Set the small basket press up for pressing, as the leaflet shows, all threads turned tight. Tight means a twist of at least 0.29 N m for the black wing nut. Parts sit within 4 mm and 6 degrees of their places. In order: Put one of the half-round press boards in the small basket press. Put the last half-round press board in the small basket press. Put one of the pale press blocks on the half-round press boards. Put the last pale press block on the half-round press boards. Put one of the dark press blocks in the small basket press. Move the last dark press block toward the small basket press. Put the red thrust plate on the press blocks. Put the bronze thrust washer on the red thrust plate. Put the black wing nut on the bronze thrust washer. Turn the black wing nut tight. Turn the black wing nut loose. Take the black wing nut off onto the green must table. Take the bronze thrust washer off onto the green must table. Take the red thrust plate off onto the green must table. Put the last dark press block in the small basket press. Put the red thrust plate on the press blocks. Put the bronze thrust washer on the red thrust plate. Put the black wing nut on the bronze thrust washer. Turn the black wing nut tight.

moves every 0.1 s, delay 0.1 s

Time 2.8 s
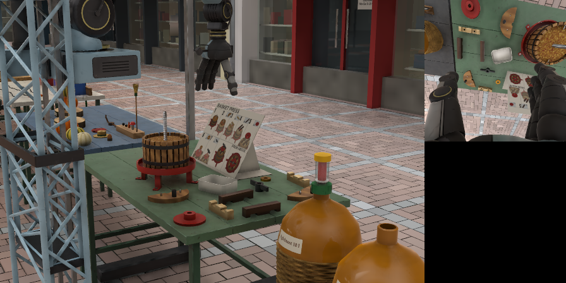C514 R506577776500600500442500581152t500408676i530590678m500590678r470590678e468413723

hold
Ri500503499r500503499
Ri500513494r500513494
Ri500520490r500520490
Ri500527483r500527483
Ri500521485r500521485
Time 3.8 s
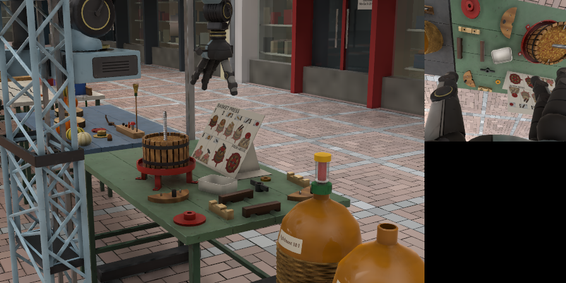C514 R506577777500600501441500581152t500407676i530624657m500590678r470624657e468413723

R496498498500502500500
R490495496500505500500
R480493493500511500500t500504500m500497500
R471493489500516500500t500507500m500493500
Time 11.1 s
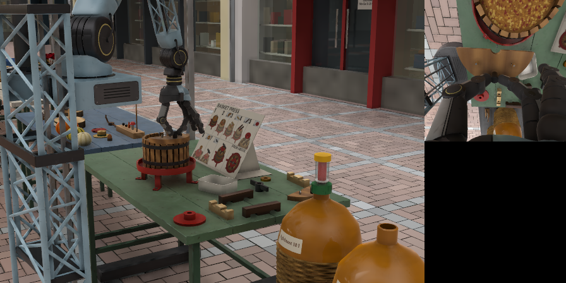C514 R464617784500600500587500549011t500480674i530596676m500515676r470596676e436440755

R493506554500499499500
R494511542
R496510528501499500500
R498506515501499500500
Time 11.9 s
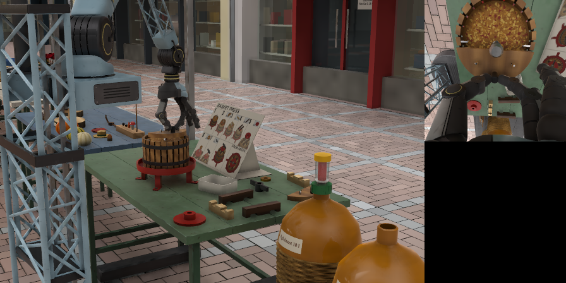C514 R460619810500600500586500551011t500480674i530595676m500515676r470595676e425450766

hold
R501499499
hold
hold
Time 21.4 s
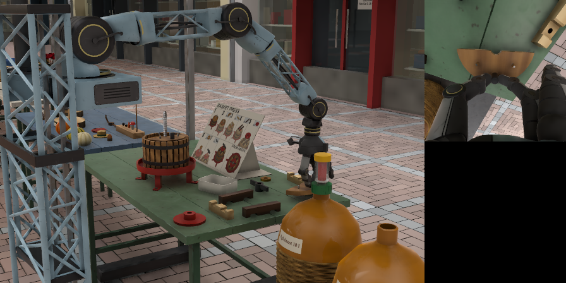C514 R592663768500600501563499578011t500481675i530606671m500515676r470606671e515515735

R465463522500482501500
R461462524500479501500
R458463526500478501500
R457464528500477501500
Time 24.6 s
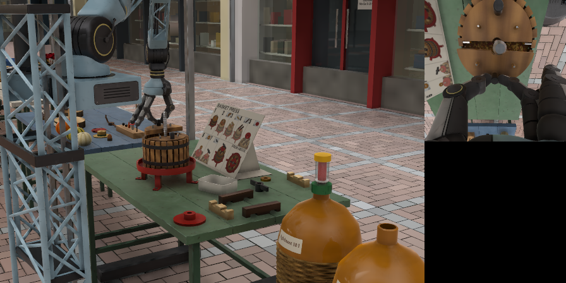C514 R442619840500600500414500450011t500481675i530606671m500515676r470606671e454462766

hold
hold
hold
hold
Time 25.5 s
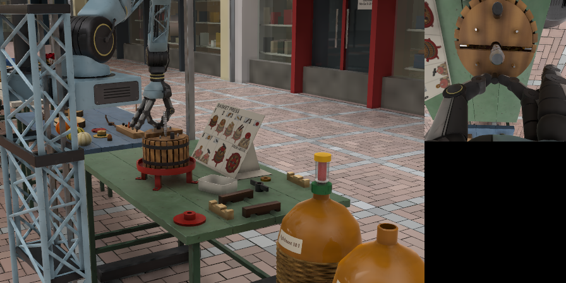C514 R443622838500600500413500450011t500481675i530606671m500515676r470606671e455464766

R500509499
R500505500
hold
hold
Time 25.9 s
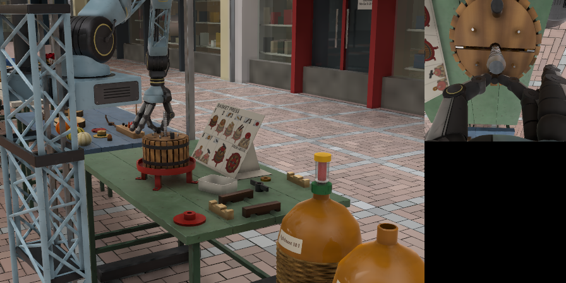C514 R443626838500600500413500450011t500481675i530606671m500515676r470606671e455466768

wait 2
Rt500511496i500501499m500483493r500501499
Rt500501500i500501500m500499500r500501500
Rt500499500i500501500m500501500r500501500
hold
Rt500499499m500500499
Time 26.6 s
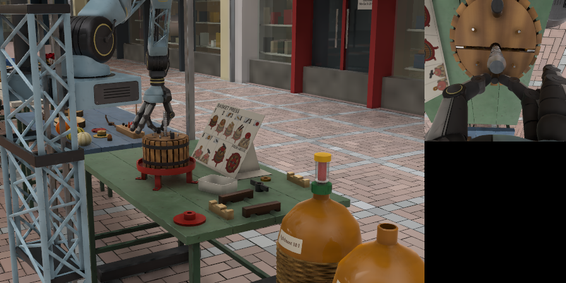C514 R443626838500600500413500450015t500479675i530607671m500517677r470607671e455466768

hold
Rt500497500m500503500
Rt500497500m500503500
hold
Ri500508494m500503500r500508494
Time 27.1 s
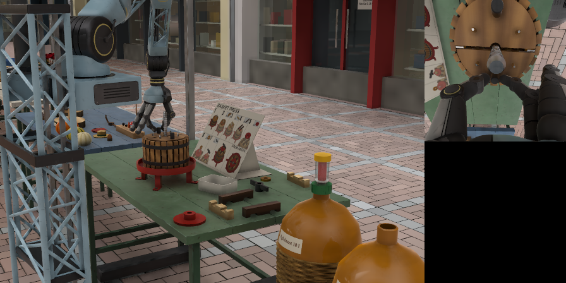C514 R443626838500600500413500450021t500476675i530606672m500520677r470606672e455466768

Rt500499501i500514489m500503501r500514489
Rt500499501i500513490m500503501r500513490
Rt500499501
Rt500499500
hold
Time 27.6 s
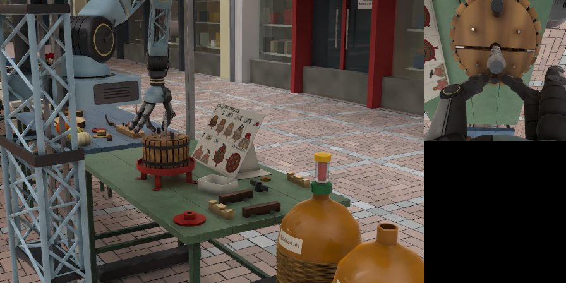C514 R443626838500600500413500450025t500475676i530613666m500523678r470613666e455466768

R500495500i500512490r500512490
R500486500
R502481500i500509492r500509492
R506481501500502500500i500503497r500503497
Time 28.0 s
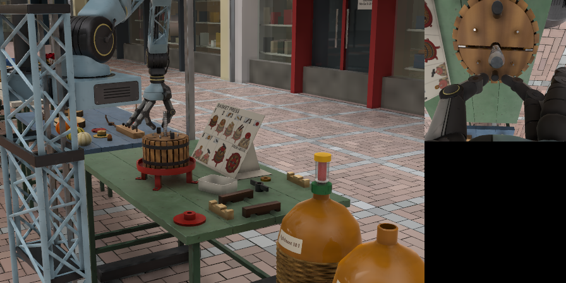C514 R443621838500600500413500450026t500474676i530624658m500523678r470624658e455463766

R513480502501506501500t500496500m500505500
R523474504502510501500t500492500m500508500
R536469502502514501500t500489500m500511500
R546467501502518501500t500488500m500511500
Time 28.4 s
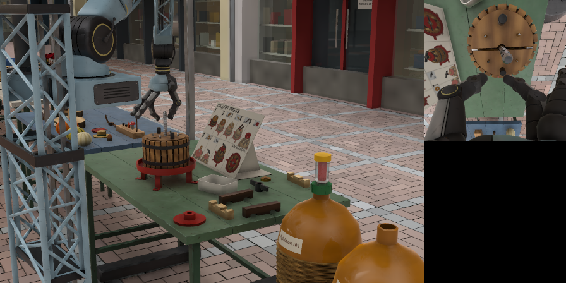C514 R451612839499600502408500460036t500469676i530625657m500529678r470625657e457459762

R554471497503520501500t500488500m500511500
R559477493503520501500t500488500m500511500
R560486487503519501500t500488500m500512500
R560495482503518500500t500488500m500512500
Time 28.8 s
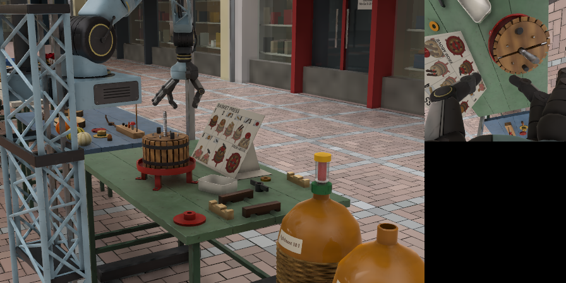C514 R478600836499600507400500492067t500454676i530625657m500544678r470625657e468451749

R558504478502516500500t500488500m500512500
R556512474502514500500t500488500m500511500e520504487
R555518472502513499500t500487500m500511500
R552522471502512499500t500487500m500511500
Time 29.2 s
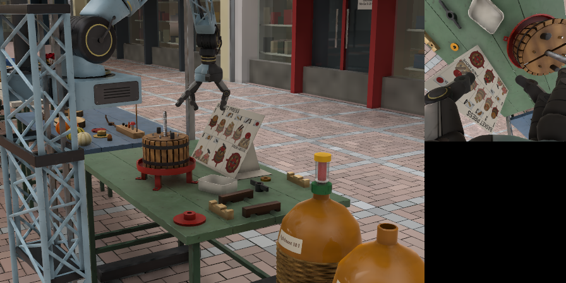C514 R503604826501599511401499515094t500440676i530625657m500558678r470625657e477453743

R550524470502511499500t500487500m500512500
R550527469502510499500t500487500m500512500
R548529470502510499500t500488500m500512500
R547530471502510499500t500493500m500511500
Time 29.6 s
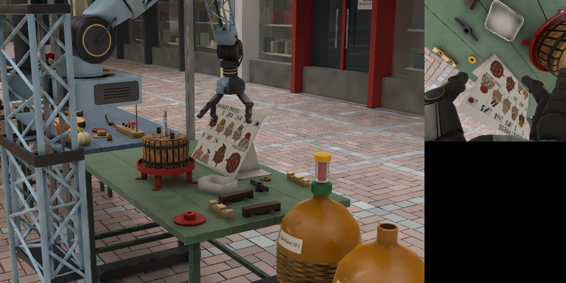C514 R524616813504599513405499530124t500426676i530625657m500573678r470625657e489460737

R548530473502511499500t500488500m500511500
R550530475501512499500m500508500
R551531480502514498500
R552532485502516498500t500496500
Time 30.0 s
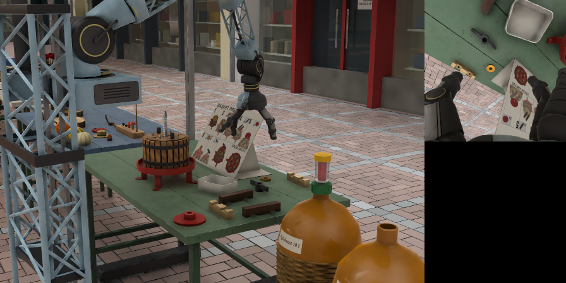C514 R546629802507599514412499548146t500415676i530625657m500585678r470625657e500472734

R553532492502518498500t500499500
R553532500503520497500
R551534508503521496500
R548535516503522496500
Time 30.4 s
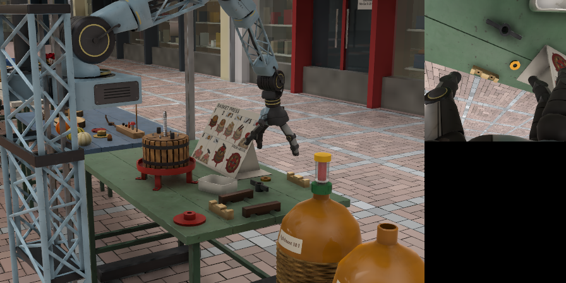C514 R570644801514598514430499571148t500414676i530625657m500585678r470625657e507490737

R541535522502521496500
R533532523502519496500
R523526521502515496500
R515519516501510497500
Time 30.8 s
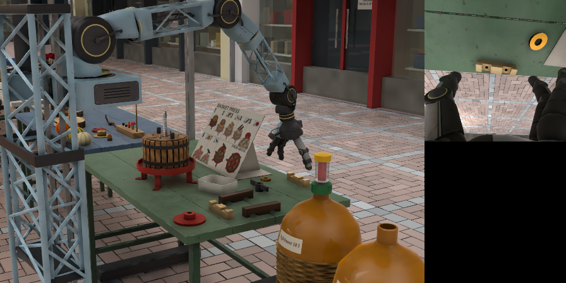C514 R584656809520597512451499587148t500413676i530625657m500585678r470625657e507508744

R508511510500505498500
R503504505501502498500
hold
hold
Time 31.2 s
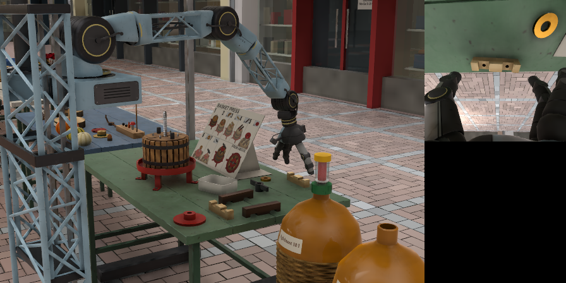C514 R587661812523597511457500590148t500413676i530625657m500585678r470625657e505518749

hold
R500508501
R500517501t500502500m500499500
R500523500t500505500m500495500
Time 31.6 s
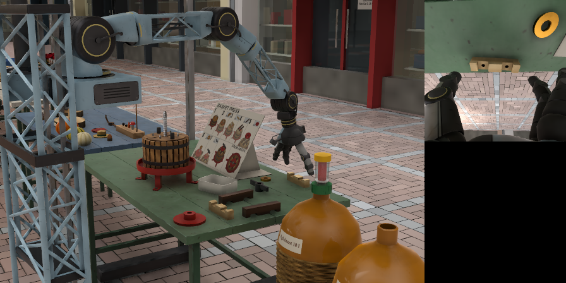C514 R587664813523597511457500590147t500414676i530625657m500585678r470625657e505522749

R500523500
R500520500t500503500m500496500
R500517500t500502500m500497500
R500510500t500501501i500499501m500496501r500499501
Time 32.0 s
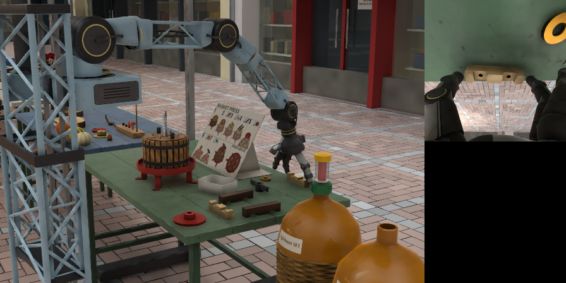C514 R587673813523597511457500590136t500419676i530625657m500579678r470625657e505531749

Rt500510502i500495504m500482503r500495504
Rt500501499i500501500m500500499r500501500
Rt500503500i500500501m500496500r500500501
Rt500511502i500496503m500482502r500496503
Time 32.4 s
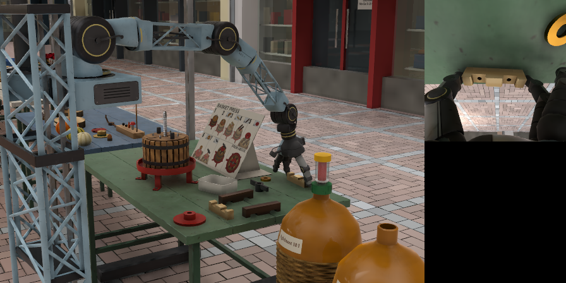C514 R587674813523597512457500590128t500422677i530624658m500573679r470624658e505531749

Rt500525502i500493506m500462500r500493506
Rt500528502i500491508m500459499r500491508
Rt500529501i500494504m500459497r500494504
Ri500495503r500495503
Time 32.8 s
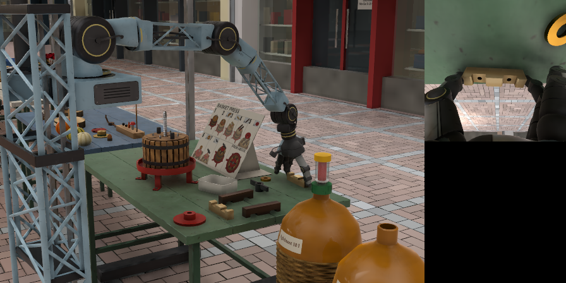C514 R587674813523597512457500590121t500425677i530613667m500570680r470613667e505531749

Ri500494504m500458497r500494504
Ri500492505r500492505
hold
R500498500
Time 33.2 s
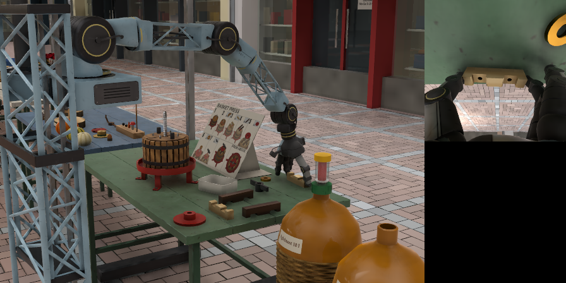C514 R587674813523597512457500590121t500426677i530604672m500570679r470604672e505531749

R500493500t500526501i500496502r500496502
R499487500500501500500e496487506
R495483498500505500500i500497502r500497502
R490480497499510500500i500497501r500497501
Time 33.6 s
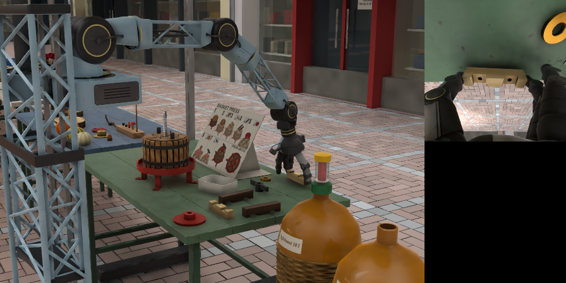C514 R586669812524597511460499592121t500426676i530601674m500570679r470601674e503526751

R484475496499516500500
R477469494500522500500
R470462492500528500500i500497501r500497501
R465458491499532500500
